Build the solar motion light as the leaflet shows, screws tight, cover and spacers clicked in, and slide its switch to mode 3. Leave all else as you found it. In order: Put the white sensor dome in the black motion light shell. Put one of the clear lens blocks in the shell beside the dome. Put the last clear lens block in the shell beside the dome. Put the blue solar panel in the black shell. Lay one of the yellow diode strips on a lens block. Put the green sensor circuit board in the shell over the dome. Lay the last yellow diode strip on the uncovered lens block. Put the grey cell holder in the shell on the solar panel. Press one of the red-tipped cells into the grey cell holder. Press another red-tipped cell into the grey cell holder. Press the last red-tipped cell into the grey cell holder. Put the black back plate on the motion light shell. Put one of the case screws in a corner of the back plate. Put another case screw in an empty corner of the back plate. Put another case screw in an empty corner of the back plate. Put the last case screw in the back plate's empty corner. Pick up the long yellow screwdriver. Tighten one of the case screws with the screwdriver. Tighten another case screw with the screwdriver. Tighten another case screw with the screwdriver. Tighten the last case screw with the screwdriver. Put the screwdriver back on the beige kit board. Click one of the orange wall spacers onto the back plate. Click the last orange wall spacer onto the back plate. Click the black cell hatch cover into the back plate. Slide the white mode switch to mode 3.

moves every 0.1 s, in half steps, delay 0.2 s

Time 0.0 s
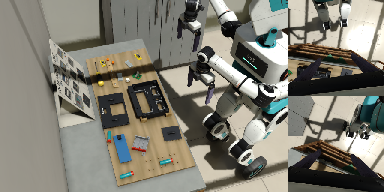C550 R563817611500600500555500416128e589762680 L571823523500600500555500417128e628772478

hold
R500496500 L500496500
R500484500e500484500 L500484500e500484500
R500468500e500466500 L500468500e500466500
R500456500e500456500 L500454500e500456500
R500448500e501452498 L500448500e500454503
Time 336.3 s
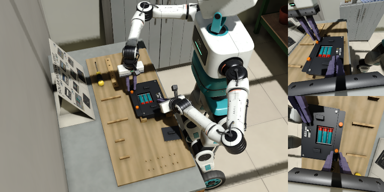C550 R485841550500600501404500472023e503768623 L523844530465566567589501546004e590780426

R470482602
R472484604 L503510497
R472484604e529488575 L503502497
R472486604 L501490496491500492500
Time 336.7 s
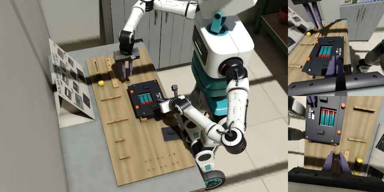C550 R478836571500600500404500473023e506766641 L523844530465566567589501546004e590780426

R472486604 L501472496480500489500
R473488599500500500500 L504470495469500485500
R475494593 L505486491455500476500e401460530
R479500573 L506498484446500471500
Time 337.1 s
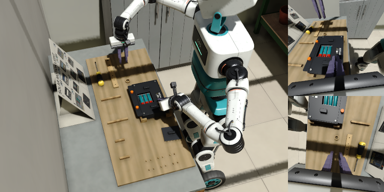C550 R472832595500600500404500472023e513765658 L523841529468572562589500546004e587778426

R485504547 L509504476443502471500
R494504523 L516506459443506474500
R498504509 L523504431447512477500
L527500411460518483500
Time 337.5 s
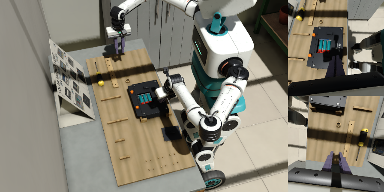C550 R467832611500600500404500472023e518766666 L525839526485594530589499546004e563769436

L529500399476522491500e543484470
L530508395490524497500
L530520398498524499500
L526534412498520499540
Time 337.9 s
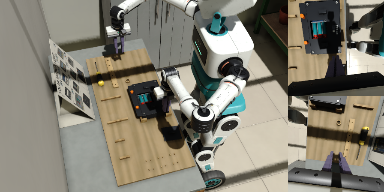C550 R467832612500600500404500472023e518766667 L531840507499600501594500534004e561763438

L518544434498516499540
L510542459498510499540
L504528483499504502540
L501514496499500502527
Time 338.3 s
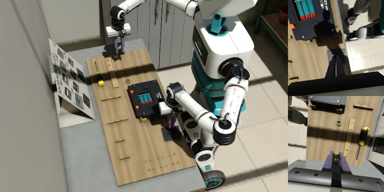C550 R467832612500600500404500473023e518766667 L536846488500600500598500519004e580768428

L500504500500500500500
hold
hold
hold
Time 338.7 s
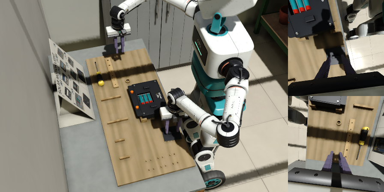C550 R467832612500600500404500473023e518766667 L537850486500600500599500517044e582770427

hold
L498502499
L500504500
L500510500
L500516500
L502520501
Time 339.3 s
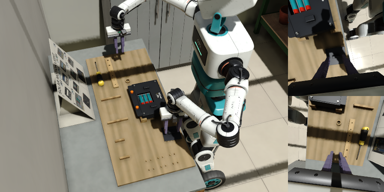C550 R467832612500600500404500473023e518766667 L537851486500600500599500517052e582770427

L502520501
L500514500e496500502
L500508500e496496502
hold
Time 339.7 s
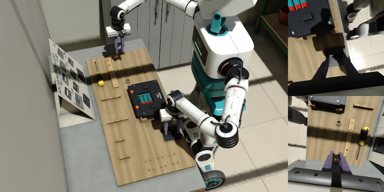C550 R467832612500600500404500473023e518766667 L537855486500600500599500517052e581771427

hold
L501500498500500500460
L501500498500500500460
L500500500500500500460
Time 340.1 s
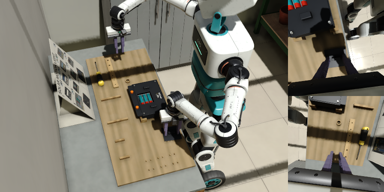C550 R467832612500600500404500472023e518766667 L537856486500600500599500517052e581771428

L500500500500500500460
L500500500500500500490
L500500500500500500490
L500500500500500500490
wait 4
L500488500
L499472502500502500500
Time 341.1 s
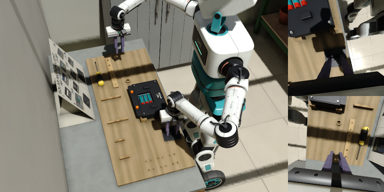C550 R467832612500600500404500473023e518766667 L537856486500600500599500517035e581771428

L494444511500510500500
L485422524500518500500
R500500500 L472424544500536500500
L459440562498552499500
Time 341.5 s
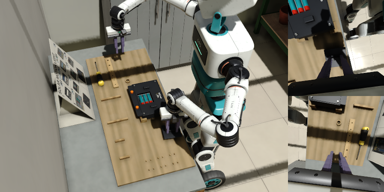C550 R467832612500600500404500473023e518766667 L536849487500600500599500514035e581768428

L453466573498560499500e409474547
L449488577500562500500e413478555
L449498577502564501500
L449500577502564501500
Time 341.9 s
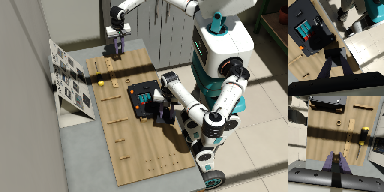C550 R467832612500600500404500473023e518766667 L528836499500600499598499478035e566762435

L451502579502564501500
L450502580502566501500
L451506579502564501500
L452514574502562501500
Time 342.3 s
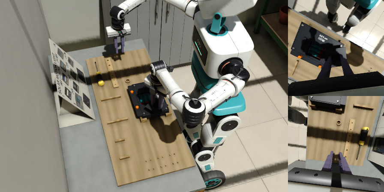C550 R467832612500600500404500473023e518766667 L517836517500600499575499434035e548761449

L459524562502552501500
L469530547502540501500
L481526526500524503500
L492518509500510503500
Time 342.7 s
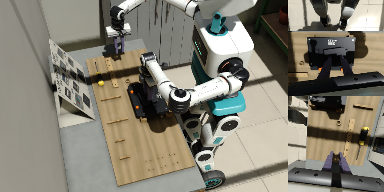C550 R467832612500600500404500473023e518766667 L507839533501600500538499407035e536764465

L497510503
hold
hold
hold
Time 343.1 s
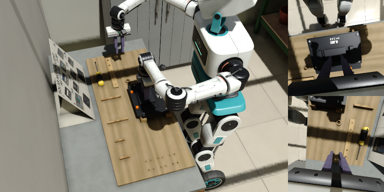C550 R467832612500600500404500472023e518766667 L504843537499600500527500404035e534767468

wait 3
L501500498
L503502497
L501504498
L500506500
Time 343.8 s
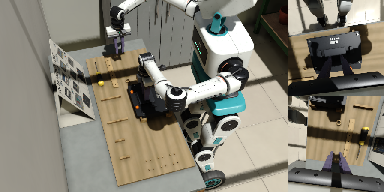C550 R467832612500600500404500473023e518766667 L504843536499600500527500404035e534767468

L500506500
L500506500
L500504500
hold
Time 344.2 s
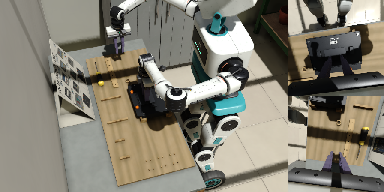C550 R467832612500600500404500473023e518766667 L504845536499600500527500404035e535767468

L500500500
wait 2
L500502500
L500506500
L500514500
L500522500
L500530500e499508502
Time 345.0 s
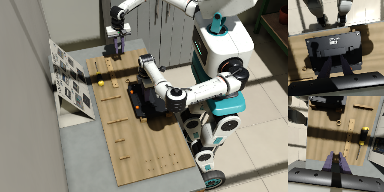C550 R467832612500600500404500473023e518766667 L504845536500600500527500404035e535768468

L500536500
L500538500
L500540500
hold
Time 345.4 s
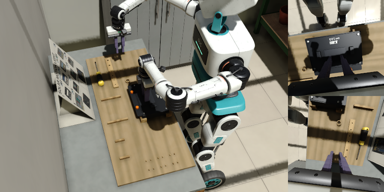C550 R468832612500600500404500472023e518765667 L504845536499600500527500404035e534767468

L500536500
L500524500
L500512500
L500504500
L500498500
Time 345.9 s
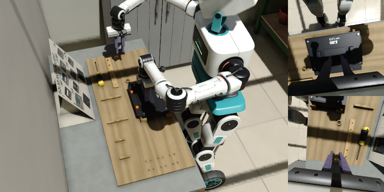C550 R467832612500600500404500473023e518766667 L504845536499600500527500404035e534767468

hold
hold
L500498500500500500510
hold
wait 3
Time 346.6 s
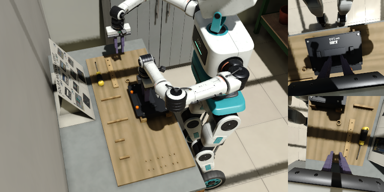C550 R467832612500600500404500473023e518766667 L504845536499600500527500404035e534767468

hold
R503502497498500499500 L503496500
R508502494496500499500 L506490499
R522504479487500497500 L519478502
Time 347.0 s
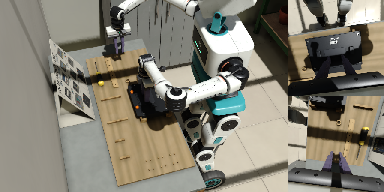C550 R467832612500600500404500473023e518765667 L504845536499600500527500404045e534767468

R543510460475500492500 L543462504
R561514441464502491500 L560468506
R574514429456502487500 L566494505500500497500
R579514423452500486500 L556520505
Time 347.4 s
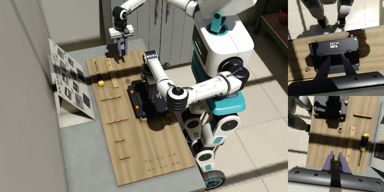C550 R474834605504599486404500473023e521767670 L511839537499600500527500404045e535764466

R582514420449500486500 L533538504
R582514422449500486500e542524534 L514536501500500500473
R578512424452500486500 L506522499
R568512429458500488500 L500510500
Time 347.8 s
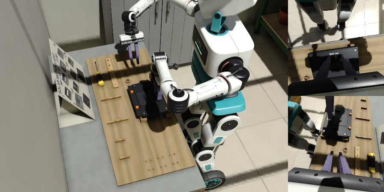C550 R492837588513587452404500473023e529774678 L521844538500600500527500404045e536765465

R554518441468500492500
R537524452479500493500 L500502500
R521526458
R511526468497500500500
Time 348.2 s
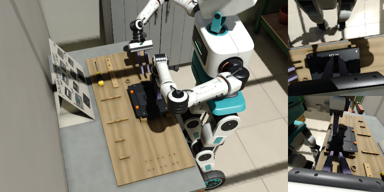C550 R506841574519569430404500473023e535779682 L521846538500600500527500404018e536767465

R507520479
R505512488
hold
L500500500500500500482
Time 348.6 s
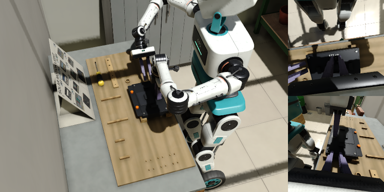C550 R508845568520567428404500473023e532783679 L521846538500600500527500404018e536767465

hold
hold
hold
hold
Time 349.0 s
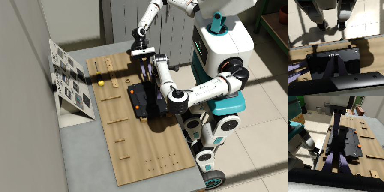C550 R509846567520567428404500473023e532783679 L521846538500600500527500404005e536767465

hold
R498502499 L499500502
R500502497 L497500503
R501504496 L498500506
R504508493 L497500510
R502510491 L496500515
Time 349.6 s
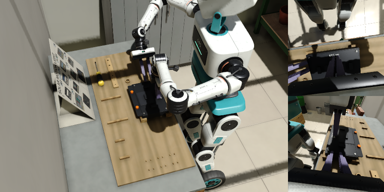C550 R508846567520567428404500473023e531783679 L521846538500600500527500404005e536767465

R503512490 L495500519
L495502522
L496502517503500500500
L495500519
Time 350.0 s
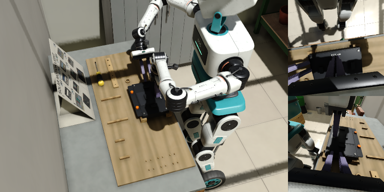C550 R508846567520567428404500473023e531784679 L520846540500600498527498404005e535767468

L495500519e496496507
L496500515e495496512
L495500519e496502507
L493500521e496504507
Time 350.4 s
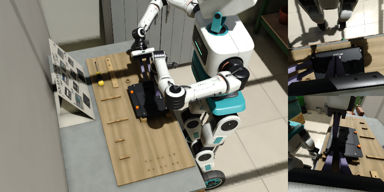C550 R508846567520567428404500473023e531784679 L520846542501600498526497404005e533767470

L495500512e498502506
L495500512
hold
hold
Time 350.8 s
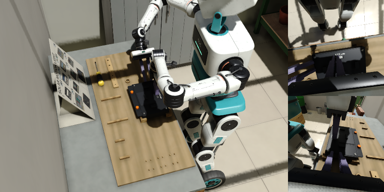C550 R508846567520567428404500473023e531784679 L519846544501600498527497404005e532767473

R504510493 L496500507
R503506497 L497500503
R501504498 L500500500
R502502501 L500500497504500501511
L501500496
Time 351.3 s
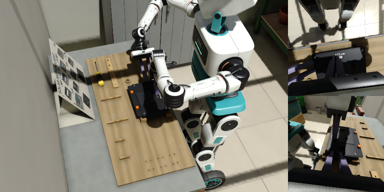C550 R508846567520567428404500473023e531784679 L519846544501600498527498404005e533767472

hold
hold
hold
hold
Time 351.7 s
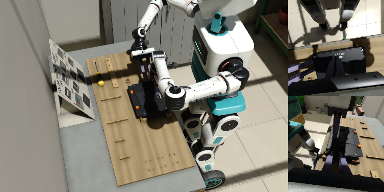C550 R509846567520567428404500473023e531784679 L519846543500600500527500404005e533767470

R499500502 L500498500
R498496506 L500488500
R495490512 L500476500
R495480519 L501458496
R492472525 L501448486
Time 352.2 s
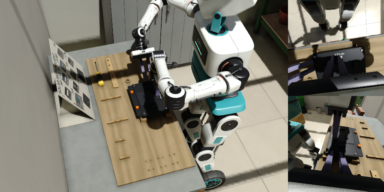C550 R508846567520567428404500473023e532783679 L519845543500600500527500404016e534766470

R493466528 L506454458
R491460526500498500540 L512466432500500500540
R490454528500498500540 L516470412500500500540
R489450530500500500540 L517470400498500499540e563484417
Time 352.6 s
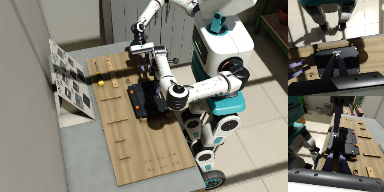C550 R507840573520567428404500474023e535781682 L520835539500600500527500404016e536761465

R490450531500500500540 L517470397498500499540e572486419
R489450532500500500527 L517470397498500499539e578492424
R489450530 L517470397
R490454528 L519470399
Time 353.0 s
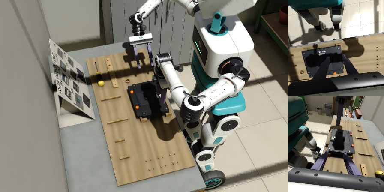C550 R505829579520567428404500473063e539777685 L524828518500600501527501404060e550759447

R492466522 L516470402
R494478513 L514474411
R496490505 L510482438
R499498502 L505490465
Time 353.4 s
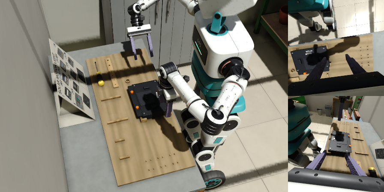C550 R502819585520567428404499473080e542774687 L528821495500600501527501404080e570759433

L501496486
hold
hold
hold
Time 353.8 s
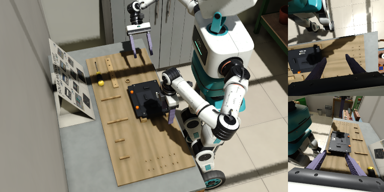C550 R502818586520567428404500473080e542774687 L530818486500600500527500404080e578760429

hold
hold
hold
hold
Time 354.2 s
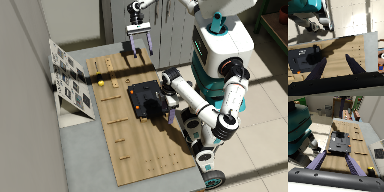C550 R502818586520567428404500473080e542774687 L530818486500600500527500404080e578760429

hold
hold
hold
hold
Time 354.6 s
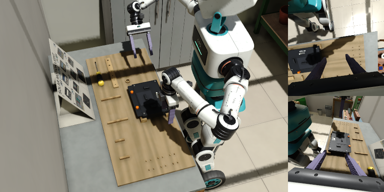C550 R502818586520567428404500473080e542774687 L529818486500600500527500404080e578760429

done
